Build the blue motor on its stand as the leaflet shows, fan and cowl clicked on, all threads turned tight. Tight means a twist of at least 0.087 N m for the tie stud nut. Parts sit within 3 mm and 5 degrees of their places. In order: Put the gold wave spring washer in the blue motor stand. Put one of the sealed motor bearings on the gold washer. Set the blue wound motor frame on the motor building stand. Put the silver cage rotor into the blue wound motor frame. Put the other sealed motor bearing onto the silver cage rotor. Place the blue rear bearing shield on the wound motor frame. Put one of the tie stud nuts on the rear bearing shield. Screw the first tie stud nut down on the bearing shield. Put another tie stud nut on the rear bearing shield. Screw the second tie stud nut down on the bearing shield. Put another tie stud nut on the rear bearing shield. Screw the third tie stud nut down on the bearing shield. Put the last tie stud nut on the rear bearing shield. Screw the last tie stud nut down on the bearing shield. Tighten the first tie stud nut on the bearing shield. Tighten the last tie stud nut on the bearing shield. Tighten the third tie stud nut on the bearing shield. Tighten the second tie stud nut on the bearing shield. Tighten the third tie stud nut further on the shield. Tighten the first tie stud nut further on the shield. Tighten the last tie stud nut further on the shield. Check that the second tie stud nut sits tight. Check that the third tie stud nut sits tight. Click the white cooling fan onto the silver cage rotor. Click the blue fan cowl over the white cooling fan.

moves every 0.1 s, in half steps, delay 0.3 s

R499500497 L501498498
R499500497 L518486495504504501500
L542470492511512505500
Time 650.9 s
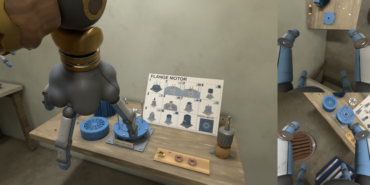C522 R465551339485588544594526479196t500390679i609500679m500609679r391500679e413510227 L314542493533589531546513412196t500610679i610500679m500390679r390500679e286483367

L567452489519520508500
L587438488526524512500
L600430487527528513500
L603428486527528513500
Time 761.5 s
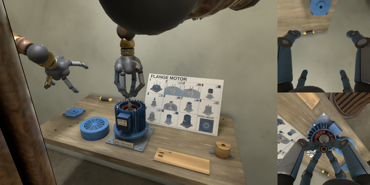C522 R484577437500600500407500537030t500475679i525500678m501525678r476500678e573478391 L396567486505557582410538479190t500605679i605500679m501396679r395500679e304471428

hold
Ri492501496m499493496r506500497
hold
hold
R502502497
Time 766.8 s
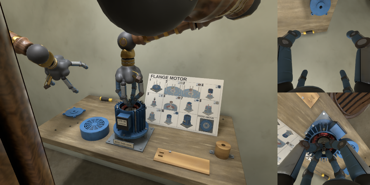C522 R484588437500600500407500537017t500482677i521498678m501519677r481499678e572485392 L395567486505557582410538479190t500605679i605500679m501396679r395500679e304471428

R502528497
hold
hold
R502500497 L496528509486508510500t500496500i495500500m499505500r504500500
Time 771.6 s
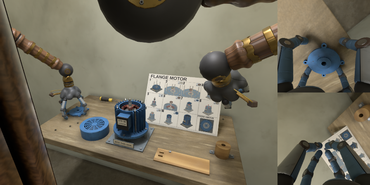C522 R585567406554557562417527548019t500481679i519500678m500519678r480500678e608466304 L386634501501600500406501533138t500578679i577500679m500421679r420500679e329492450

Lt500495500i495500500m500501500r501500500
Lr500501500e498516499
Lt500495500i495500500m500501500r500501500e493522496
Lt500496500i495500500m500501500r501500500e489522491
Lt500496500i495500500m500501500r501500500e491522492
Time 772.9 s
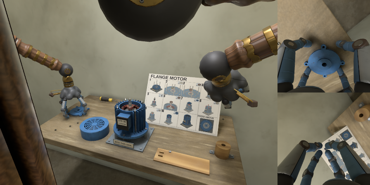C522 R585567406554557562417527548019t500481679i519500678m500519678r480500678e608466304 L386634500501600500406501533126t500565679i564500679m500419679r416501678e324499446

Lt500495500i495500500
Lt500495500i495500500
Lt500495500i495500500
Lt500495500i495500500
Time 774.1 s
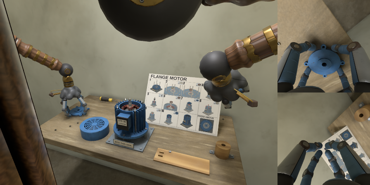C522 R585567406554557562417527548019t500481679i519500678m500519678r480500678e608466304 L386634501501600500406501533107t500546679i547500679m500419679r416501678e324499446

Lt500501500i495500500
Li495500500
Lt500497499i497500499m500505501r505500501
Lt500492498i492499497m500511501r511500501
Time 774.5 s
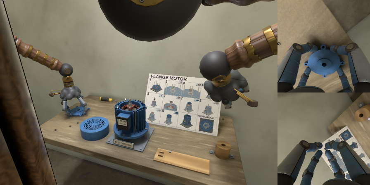C522 R585567406554557562417527548019t500481679i519500678m500519678r480500678e608466304 L386634501501600500406501533104t500542679i541500679m500419679r416500678e324499446

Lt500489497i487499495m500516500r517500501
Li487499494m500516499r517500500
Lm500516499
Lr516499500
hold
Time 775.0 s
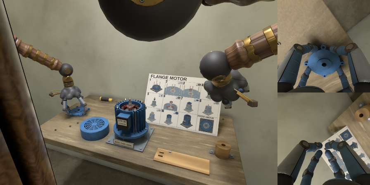C522 R585567406554557562417527548019t500481679i519500678m500519678r480500678e608466304 L386634500501600500406501533100t500540678i539501679m500420679r418500679e324499446

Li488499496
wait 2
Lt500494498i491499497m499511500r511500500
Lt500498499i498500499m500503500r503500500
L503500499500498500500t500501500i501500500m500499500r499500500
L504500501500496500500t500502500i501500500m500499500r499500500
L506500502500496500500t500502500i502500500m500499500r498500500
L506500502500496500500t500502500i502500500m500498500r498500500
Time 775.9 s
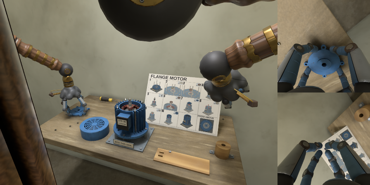C522 R585567406554557562417527548019t500481679i519500678m500519678r480500678e608466304 L386634500501600500406501533101t500540678i539501679m501420679r418500679e324499446

L506500502500496500500t500509500i509500500m500494500r494500500
L508500503500496500500t500522500i522499499m499489500r489500500
L508498503500496500500t500530500i532499499m499485500r485500500
L506498502500496500500t500524500i527499500m499487500r487500500
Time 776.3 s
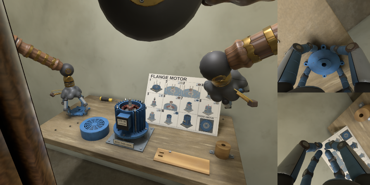C522 R585567406554557562417527548019t500481679i519500678m500519678r480500678e608466304 L387634501500600500405500531105t500543679i542501679m501418679r415500679e325499447

L506498502500496500500i516500500m500493500r493500500
L506498502500496500500t500504500i506500500m500499500r499500500
L506498502500496500500m500503500r503500500
L506500502500496500500m500504500r504500500
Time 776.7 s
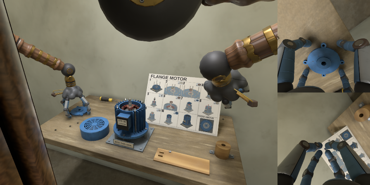C522 R585567406554557562417527548019t500481679i519500678m500519678r480500678e608466304 L389634502500600500404500528149t500572679i570500679m500403679r401500679e326500447

L506500502500496500500m500504500r504500500
L506498502500496500500m500504500r504500500
L505498503500496500500m500505500r504500500
L505498503502496501500m500505500r505500500
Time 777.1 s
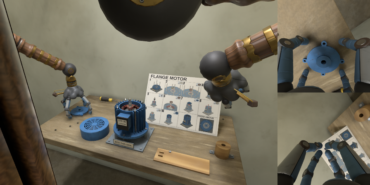C522 R585567406554557562417527548019t500481679i519500678m500519678r480500678e608466304 L390634503500600500403500525153t500576679i576500679m500404679r401500679e327500448

L506498502502496501500m500505500r505500500
L506498502500496500500m500505500r505500500
Lm500505500r505500500
Lm500505500r505500500
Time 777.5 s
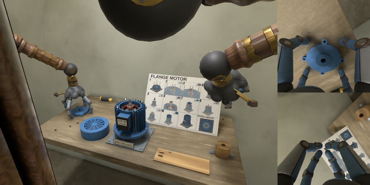C522 R585567406554557562417527548019t500481679i519500678m500519678r480500678e608466304 L392634504500600500402500522147t500576679i576500679m500409679r406500679e328501449

Lm500504500r505500500
Lm500504500r504500500
Lm500505500r504500500
Lm500505500r505500500
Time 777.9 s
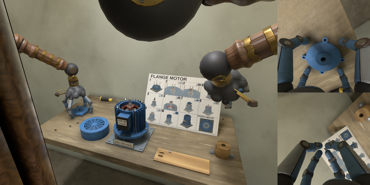C522 R585567406554557562417527548019t500481679i519500678m500519678r480500678e608466304 L392634504500600499402500520142t500576679i576500679m500415679r412500679e329501449

Lm500505500r505500500
Lm500504500r505500500
Lt500502500i499500500m500501500r501500500
Lt500497500i495500500m500505500r505500500
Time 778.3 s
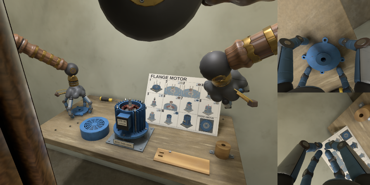C522 R585567406554557562417527548019t500481679i519500678m500519678r480500678e608466304 L392634504500600500402500520137t500576679i576500679m500420679r417500679e329501449

Lt500495500m500505500r505500500
Li495500500m500505500
Lt500496500i495500500m500505500r505500500
Lt500495500i495500500m500505500r505500500
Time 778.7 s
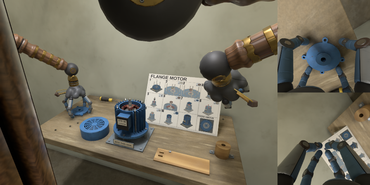C522 R585567406554557562417527548019t500481679i519500678m500519678r480500678e608466304 L392634504500600500402500520131t500575679i573500679m500425679r422500679e329501449

Lt500495500i495500500m500505500r505500500
Lt500495500i495500500m500499500r505500500
Lt500495500i495500500m500499500r505500500
Lt500495500i495500500r505500500
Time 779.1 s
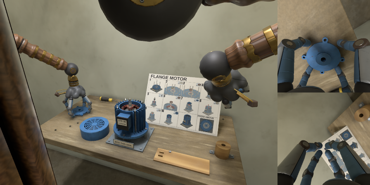C522 R585567406554557562417527548019t500481679i519500678m500519678r480500678e608466304 L392634504500600500402500520120t500569679i568500679m500429679r428500679e329501449

Lt500495500i495500500r500501500
Lt500495500i500500501r499500500
Lt500499500i499500500m500502500r502500500
Lt500496499i493500499m500507499r509500499
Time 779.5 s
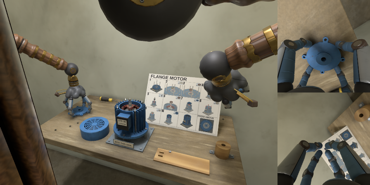C522 R585567406554557562417527548019t500481679i519500678m500519678r480500678e608466304 L392634504500600500402500520113t500562679i563500679m500429679r432500679e329501449

Lt500493498i487500497m500513498r514500498
Lt500491498i485500497m500515498r516500498
hold
Lm500513499
hold
Lr514500498
L500482500
L501460498
L508432491
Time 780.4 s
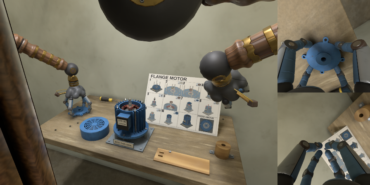C522 R585567406554557562417527548019t500481679i519500678m500519678r480500678e608466304 L392634504500600500402500520109t500560679i562500679m500432678r433500679e329501449

L522410481e493440500
L546404463e506432509
L576416443500502500500e520446513
L595430429500504500500e531458518
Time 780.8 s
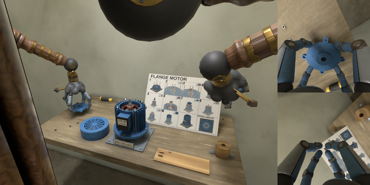C522 R585567406554557562417527548019t500481679i519500678m500519678r480500678e608466304 L394624503500600500402500520109t500560679i562500679m500432679r433500679e327496449

L599434426498504499500e541462522
L600438425498504499500e553462525
L598440424497504501500e557468526
L598438424498504499500e558470524
